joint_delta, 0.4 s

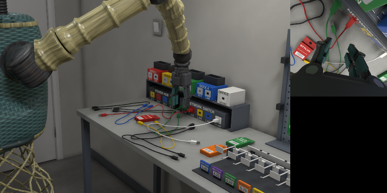R joints 128 26 28 98 -51 -51 18, 775 -221 891, -3 -1 -100, 35 -94 0, 50. Torso joints 600. Base. Camera -367 -1544 1413, 56 79 -27, 82 -58 0

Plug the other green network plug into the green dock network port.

R475500525486466385293500 B500500500
